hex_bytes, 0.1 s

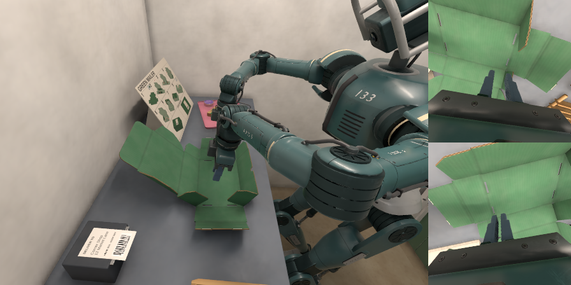R 25 500 717, -18 97 -14, 4 -14 -99, 7. L 16 484 518, -20 98 8, 0 8 -100, 24. Base. Camera 615, 1 58 81, 100 -2 0

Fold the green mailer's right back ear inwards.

7A671B80D7A87DA7F0FFF82F79D8F07B28038017FB800800800
